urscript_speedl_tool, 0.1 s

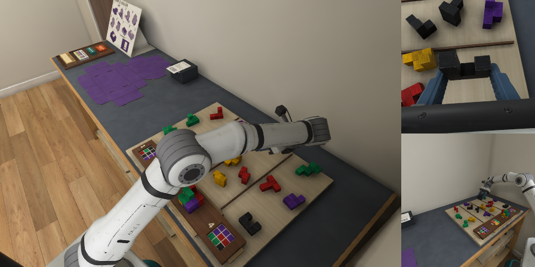R 181 631 602, -41 74 54, 79 0 61, 56. Camera 725, -4 69 73, 100 6 0

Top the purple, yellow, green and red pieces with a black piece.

speedl(in_tool([0.039, -0.202, -0.047, 0.03, -0.97, 0.02]), a=5)
rq_move(143)
